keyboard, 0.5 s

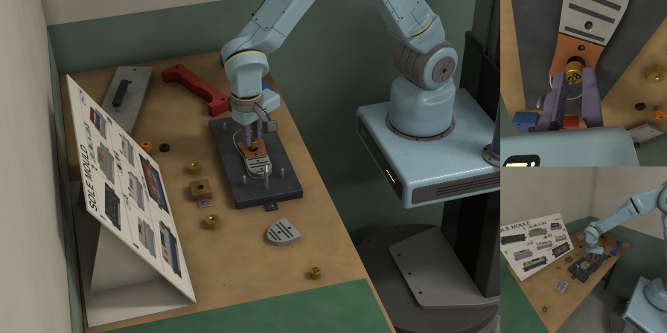R -50 1043 1431, -1 100 0, -73 -1 -68, 18. Base. Camera 1106, -3 62 79, 100 4 0

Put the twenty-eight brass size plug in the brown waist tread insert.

> f3 s1 x18
